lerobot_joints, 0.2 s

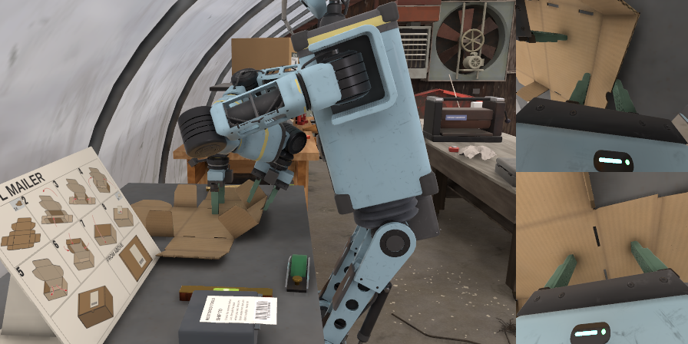R joints 102 15 -119 99 78 -61 83, 401 -48 15, 1 0 -100, 9 -100 0, 100. L joints 88 10 -115 134 38 -101 42, 257 40 59, 43 2 -90, -90 -5 -43, 42. Torso joints 477. Base. Camera 46 1244 446, 17 -96 -24, -98 -17 0
{"right_j1.pos": 101.7, "right_j2.pos": 15.3, "right_j3.pos": -118.7, "right_j4.pos": 99.2, "right_j5.pos": 78.4, "right_j6.pos": -61.3, "right_j7.pos": 83.3, "right_grip.pos": 91, "left_j1.pos": 87.6, "left_j2.pos": 10.4, "left_j3.pos": -115.3, "left_j4.pos": 134.0, "left_j5.pos": 37.8, "left_j6.pos": -101.1, "left_j7.pos": 42.1, "left_grip.pos": 38, "t1.pos": 476.7, "forward.pos": 0.0, "left.pos": 0.0, "turn_left.pos": 0.0}

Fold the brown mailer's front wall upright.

{"right_j1.pos": 100.4, "right_j2.pos": 14.9, "right_j3.pos": -119.6, "right_j4.pos": 98.2, "right_j5.pos": 77.8, "right_j6.pos": -60.4, "right_j7.pos": 82.3, "right_grip.pos": 91, "left_j1.pos": 90.3, "left_j2.pos": 12.8, "left_j3.pos": -112.6, "left_j4.pos": 133.5, "left_j5.pos": 40.7, "left_j6.pos": -98.7, "left_j7.pos": 38.8, "left_grip.pos": 37, "t1.pos": 476.1, "forward.pos": -0.2, "left.pos": 0.0, "turn_left.pos": 0.0}
